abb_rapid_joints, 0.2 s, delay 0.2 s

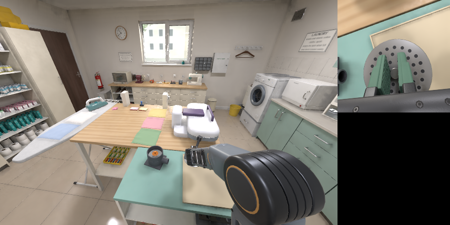R joints -17 12 126 -87 19 -73, 525 76 150, 68 -13 -72, -19 -98 1, 15. Torso joints 531. Base. Camera 31 176 707, 87 10 -48, 11 -99 0
MoveAbsJ [-16.8,12.3,126.2,-86.8,19.0,-73.0], vmax, fine, tool0;
g_MoveTo 15.2;
Set_torso [531.2];
Set_base [0.0,0.0,0.0];

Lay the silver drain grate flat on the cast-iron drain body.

MoveAbsJ [-24.9,20.6,113.8,-75.4,16.3,-88.0], vmax, fine, tool0;
g_MoveTo 0.0;
Set_base [0.2,0.0,0.0];
